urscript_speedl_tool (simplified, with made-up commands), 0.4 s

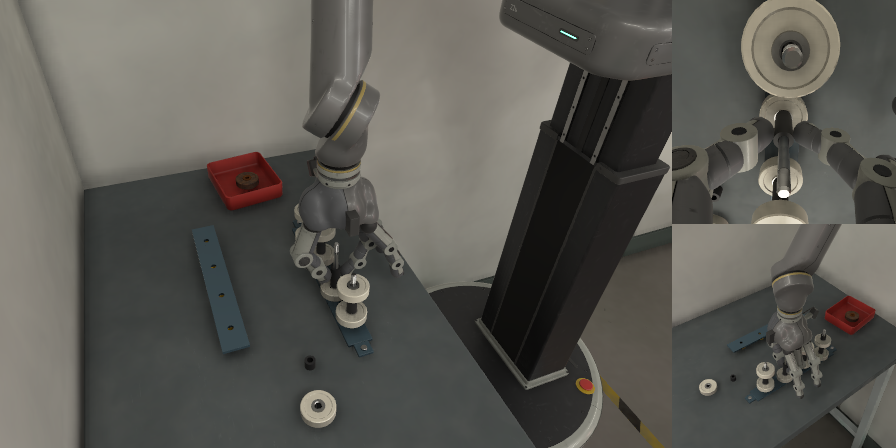R 13 570 584, 0 100 0, 94 0 35, 15, tips 0 -21 176, 30 94 176, 0 18 177, -30 94 176. Base. Camera 629, 2 63 77, 100 -2 0

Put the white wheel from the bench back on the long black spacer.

speedl(in_tool([-0.001, 0.000, -0.112, 0.00, 0.00, 0.00]), a=5)
rq_move(160)
set_thumb([0.000, -0.046, 0.000])
set_index([0.000, 0.059, -0.035])
set_middle([0.000, 0.046, 0.002])
set_ring([0.000, 0.060, -0.037])
set_base([0.000, 0.000, 0.000])
